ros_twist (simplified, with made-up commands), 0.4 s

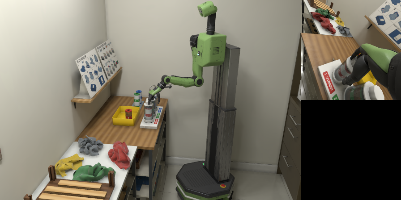R 466 -125 200, 10 -3 -99, 99 13 9, 51, tips 15 -1 124, 18 87 126, 6 44 75, -10 41 66. Base. Camera 1224 2076 1141, -29 -88 -37, -95 32 -1

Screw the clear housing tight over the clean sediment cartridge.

twist: {linear: {x: 0.025, y: -0.058, z: -0.001}, angular: {x: 0.12, y: 0.04, z: -0.33}}
gripper: {position: 0.055}
thumb: {thumb_x: 0.000, thumb_y: 0.000, thumb_z: 0.000}
index: {index_x: -0.005, index_y: 0.014, index_z: -0.003}
middle: {middle_x: 0.000, middle_y: 0.000, middle_z: 0.000}
ring: {ring_x: 0.000, ring_y: 0.000, ring_z: 0.000}
cmd_vel: {linear: {x: 0.000, y: 0.000}, angular: {z: -0.002}}
